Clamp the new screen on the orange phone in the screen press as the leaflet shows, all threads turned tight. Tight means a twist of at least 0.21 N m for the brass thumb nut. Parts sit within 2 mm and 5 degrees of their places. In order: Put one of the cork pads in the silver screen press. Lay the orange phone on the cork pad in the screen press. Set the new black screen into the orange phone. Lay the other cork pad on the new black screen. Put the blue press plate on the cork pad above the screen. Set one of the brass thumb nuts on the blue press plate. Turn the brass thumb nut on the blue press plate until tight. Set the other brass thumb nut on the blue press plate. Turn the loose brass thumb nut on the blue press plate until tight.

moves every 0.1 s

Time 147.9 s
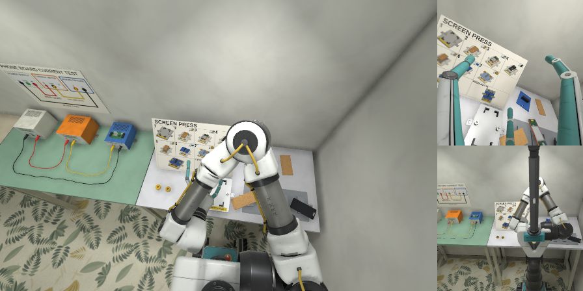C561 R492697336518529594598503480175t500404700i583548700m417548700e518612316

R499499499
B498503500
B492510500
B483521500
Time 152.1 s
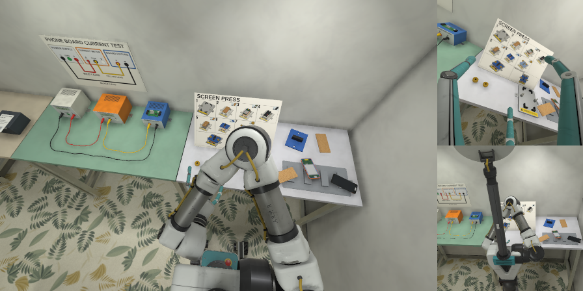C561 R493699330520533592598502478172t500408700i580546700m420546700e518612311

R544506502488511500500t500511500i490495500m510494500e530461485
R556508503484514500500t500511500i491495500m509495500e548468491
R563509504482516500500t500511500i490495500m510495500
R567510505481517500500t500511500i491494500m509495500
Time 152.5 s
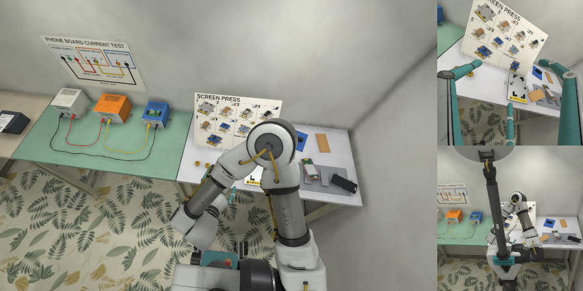C561 R512703331533547582593497464142t500423700i567539700m433539700e533601309

R569511506480517499500t500511500i491494500m509495500
R569511505480517499500t500511500i491494500m509494500
R568511505481517499500t500511500i490495500m509494500
R568511505481517500500t500511500i490495500m510494500e592515490
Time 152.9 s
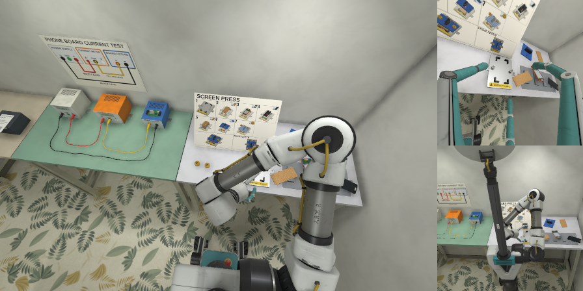C561 R536708332548564560584486448114t500438700i555532700m444532700e563601309

R568512506481517500500t500511500i490495500m510495500
R568513507481517499500t500511500i490494500m510495500
R566515509482516499500t500512500i490494500m510494500
R559519513484514499500t500501500i497498500m503498500
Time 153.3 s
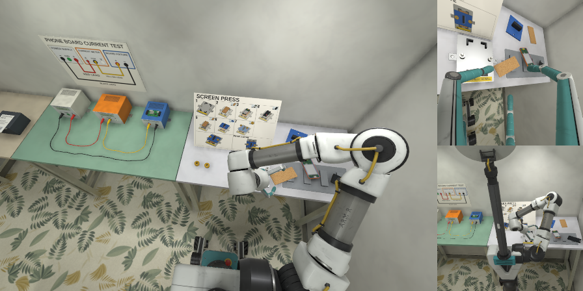C561 R560714333557575534573473437085t500452700i543525700m457525700e590608304

R551524518487512499500t500511498i487492498m514492498e544533492
R539531523491508499500t500503500i498499500m502499500e532539501
R529535526494506499500t500503500i496498500m504498500e520539508
R519535526t500498501i502501501m498501501e516540510
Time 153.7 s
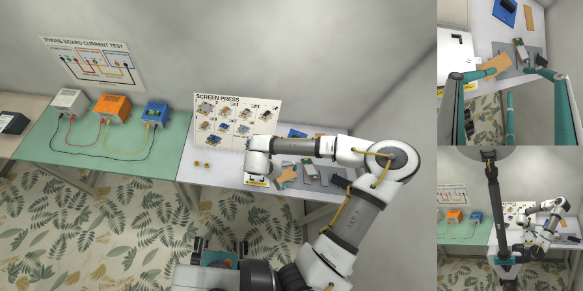C561 R576724339561578516565463433072t500458699i537521699m463521699e602619303

R511532524e510537511
R506525519
R503518514
R501509508
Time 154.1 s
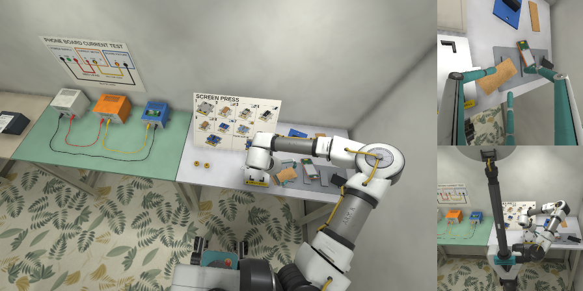C561 R579734346561578515564462433072t500457700i537521700m463521700e603629306

hold
hold
hold
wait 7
R497498498
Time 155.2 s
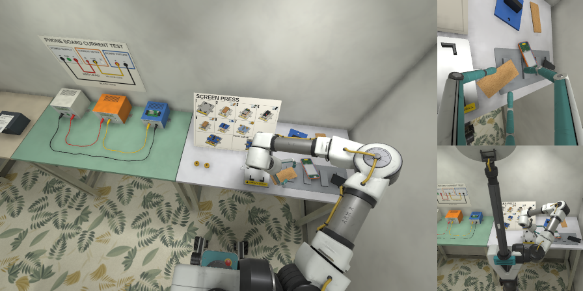C561 R580735347561578515564463433072t500457700i537521700m463521700e604630307

hold
hold
R498498499
hold
hold
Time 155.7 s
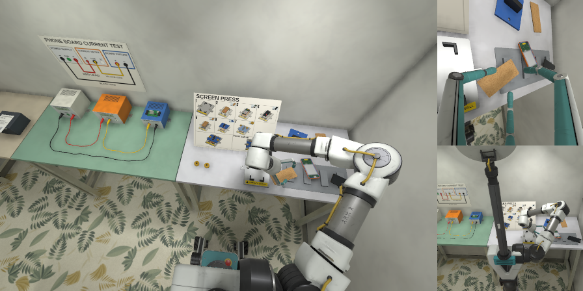C561 R579735347561578515564463433072t500457700i537521700m463521700e603630307

R501503500
R504508500501500500500
R506514500
R507517500501499500500e509517499
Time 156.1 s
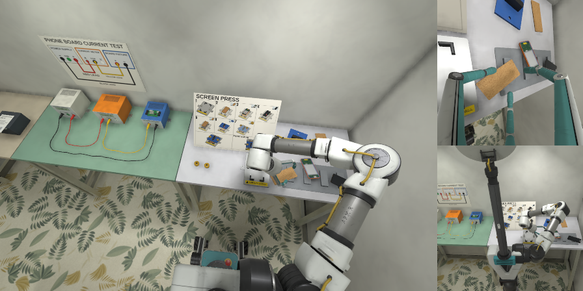C561 R581738347561578516564463433072t500457700i537521700m463521700e604631307

R505517500e508519500
R503516499e508520500
R501512499501500500500e504515501
R500508499e504511500
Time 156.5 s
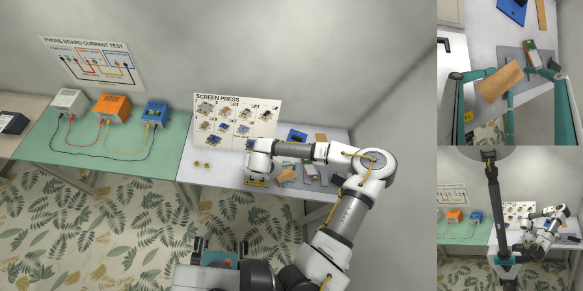C561 R582743347561577517564464433072t500457700i537521700m463521700e606637307

hold
R499501499t500503500i497499500m503498500
R498500499t500509500i493496500m507496500
Rt500512500i489494500m511494500
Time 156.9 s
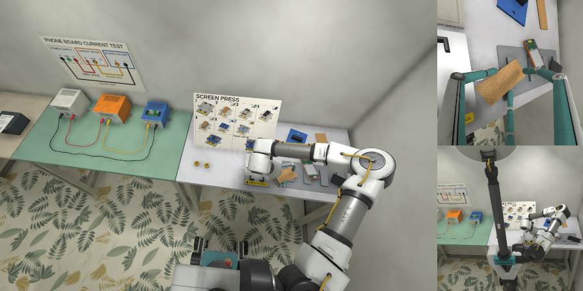C561 R582745348561577517564464433062t500463700i533519700m467519700e606639308

R497500499t500512500i489494500m511494500
Rt500503499i497498499m504497499
R498501498t500506498i495497498m507494498
R498501498
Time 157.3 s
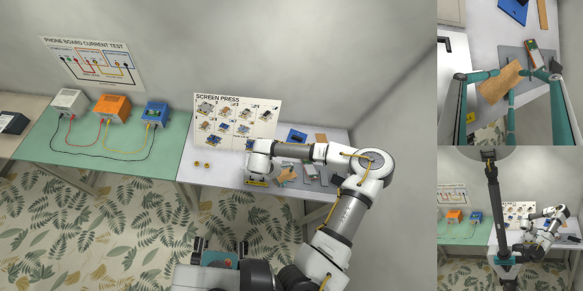C561 R581745348561577517564464432051t500467699i524514698m472520700e606639308

Rm506493498
R498499498
R499496498
R499492498
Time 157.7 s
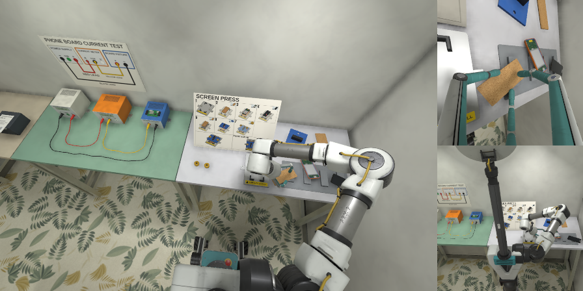C561 R581745347561577517564464432049t500467699i522513698m472521699e606639308

R499486499
R499483499
R499482500
R499484500
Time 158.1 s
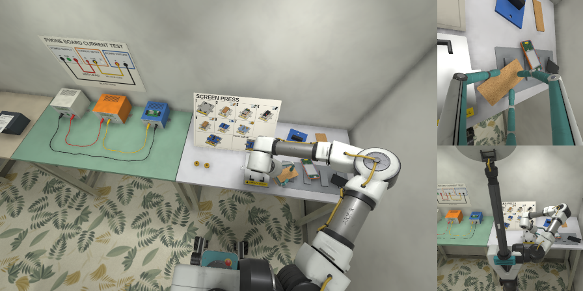C561 R581739347561578517565464433049t500467699i522513698m472521699e607636306

R499487499500500499500
R498489499
hold
hold
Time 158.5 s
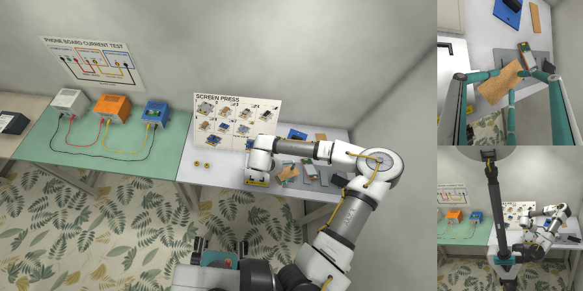C561 R581736347561577517564464433049t500467699i522513698m472521699e607634306

R499498499
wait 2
R495496500500494501500
R490493501500488502500
R480489504500478504500
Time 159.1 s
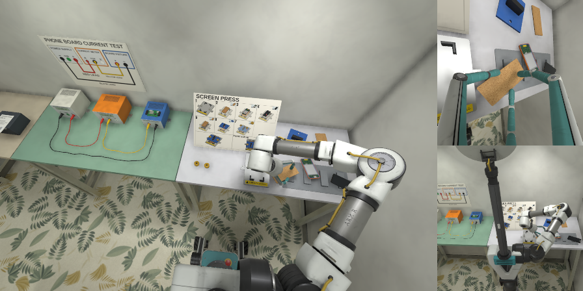C561 R580736348560578520568464437049t500467699i522513698m472521699e608634305

R470487506499469505500
R459489510498461506500e509487486
R453493513498457506500
R452498515497457506500
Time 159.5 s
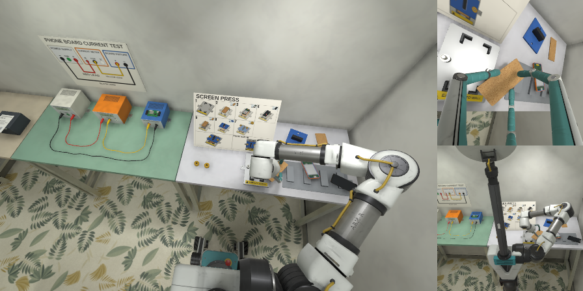C561 R567733353542582540590468471049t500467699i522513698m472520699e610629301

R455503514497459506500
R462507512497464505500
R471509509497470504500e512505490
R480508507498477503500e511505491
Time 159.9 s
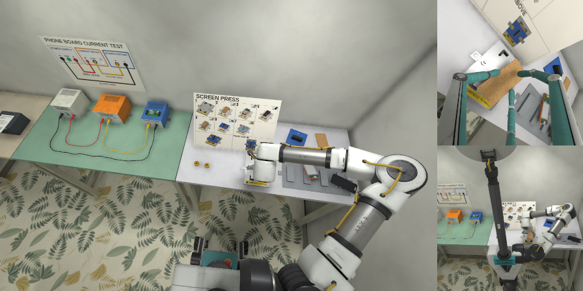C561 R552735358516585550595474514049t500467699i522513698m472520699e614630298

R488506504498484502500
R493503501499491501500
hold
hold
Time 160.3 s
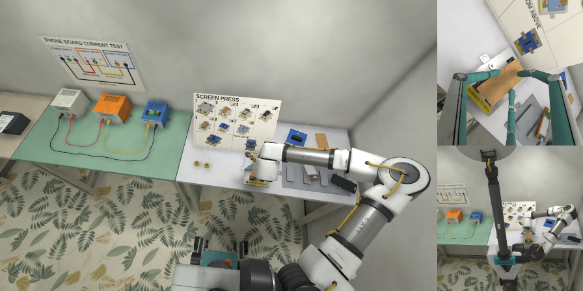C561 R548737359508586550593475528049t500467699i522513698m472521699e615631297

R499499499
hold
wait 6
R499502499
R499505499500499500500
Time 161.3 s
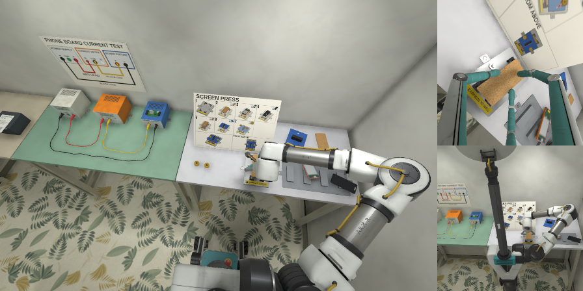C561 R548737359508586550593475528049t500467699i522513698m472521699e615631297

R500508499
R500508499
R499508499
R499507499
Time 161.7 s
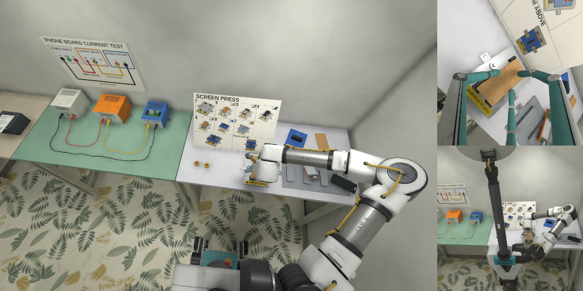C561 R548741359507586550593476529049t500467699i522513698m472521699e615633297

R499507499
R499507499
R499507499
R498506499
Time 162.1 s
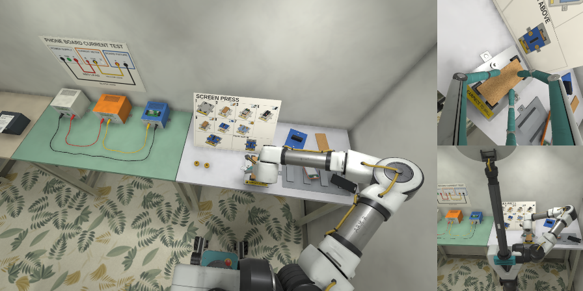C561 R548743359507586550593476529049t500467699i522513698m472521699e615635298

R499505499
R499503499
hold
hold
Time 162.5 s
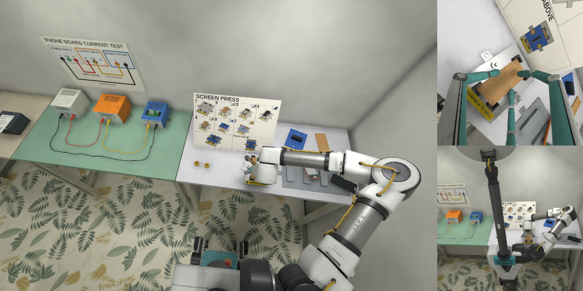C561 R548745359507586550593476529049t500467699i522513698m472521699e615636299

Rt500502500i503502501m503494499
R499498500t500497500i508505501m497497499
R499498501t500494500i512506501m494499500
Rt500493500i510505501m493500500
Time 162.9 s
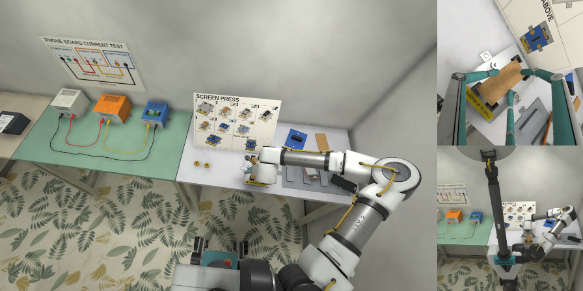C561 R548745359507586550593476529060t500463699i531518699m469519699e615636299

Rm494501501
hold
Rt500498501m499501500
Rt500498501
Rt500497501
hold
Rm501500500
Rt500497500
R498496500
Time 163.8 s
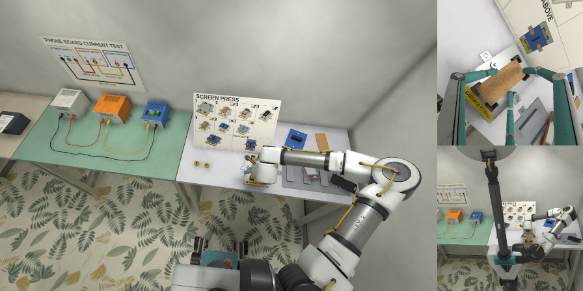C561 R548745360507586550593476529066t500461700i535520700m465520699e615636299

R498492500t500496500
R498486500
R498480500
R498476500e503488491
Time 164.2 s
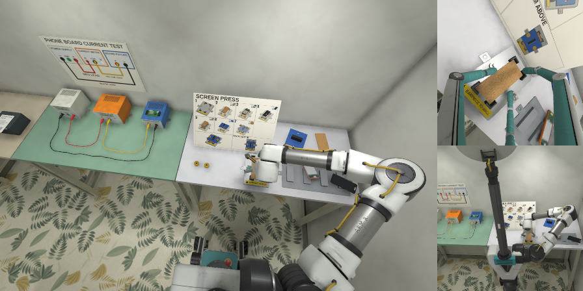C561 R548740360507586550593476529068t500458700i535520700m465520699e615634298

R499474499t500499500
R501477499499503501500t500496500i506503500m494503500
R504483499498507504500t500490500i510506500m490506500
R510489500496515508500t500486500i514509500m485508500
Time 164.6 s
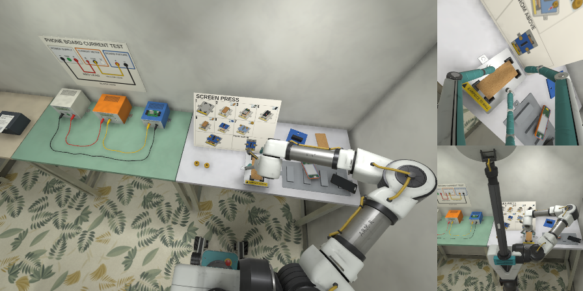C561 R549734360507587549595478525084t500451700i542524700m458524700e617630295

R517491501494523513500t500484500i515509500m485509500
R524491501492530517500t500483500i516509500m484509500
R531492501490536519500t500483500i516509500m485509500e525512473
R536493501489539519500t500483500i515509500m485509500e522512474
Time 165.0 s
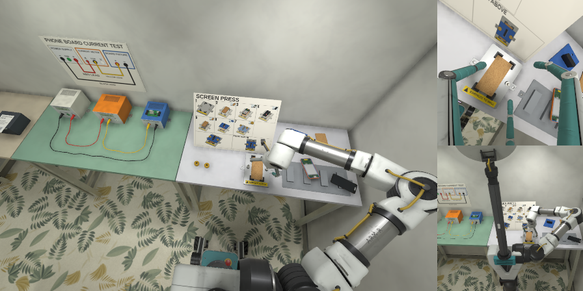C561 R558731359505593537599499490129t500429700i562535700m439536700e623633288

R539493501488541518500t500486500i512507500m488507500
R542494501488542516500
R544495500488543514500
R545497500487543512500
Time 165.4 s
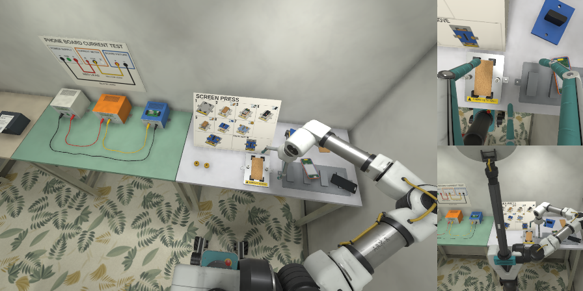C561 R572730359501598521581512442151t500418700i571541700m429541700e629637280

R546499501487543510500e508507489
R546501501487543508500
R545502501486544506500
R544504501486544505500
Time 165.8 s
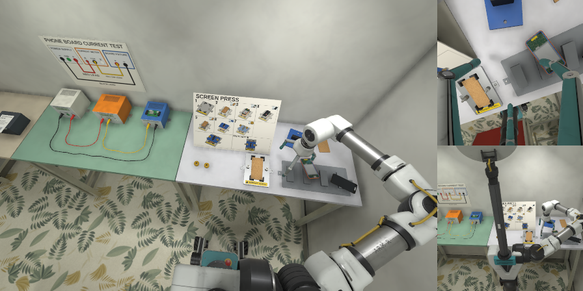C561 R588731358498600505540505408151t500417700i571541700m429541700e631639278

R542506501485544503500e500515506
R539508501485543501500
R535508500485541499500
R529509501487537498500
